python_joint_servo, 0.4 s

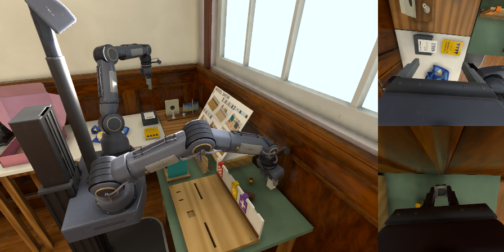R joints 5 63 0 49 -21 47 -3, 729 -250 58, 35 3 -94, 11 -99 0, 28. L joints 19 7 -28 72 -10 87 -47, 312 559 323, 0 0 -100, 0 -100 0, 110. Torso joints 521. Base. Camera 190 -758 719, 25 83 -49, 95 -31 -3
right.servo_j([0.084, 1.106, 0.004, 0.853, -0.368, 0.823, -0.050])
right.gripper.move(0.028)
left.servo_j([0.339, 0.122, -0.485, 1.263, -0.181, 1.514, -0.827])
left.gripper.move(0.110)
torso.move(0.521)
base.move(0.000, 0.000, 0.000)

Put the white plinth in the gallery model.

right.servo_j([0.127, 0.859, 0.102, 1.109, -0.367, 0.863, -0.301])
right.gripper.move(0.024)
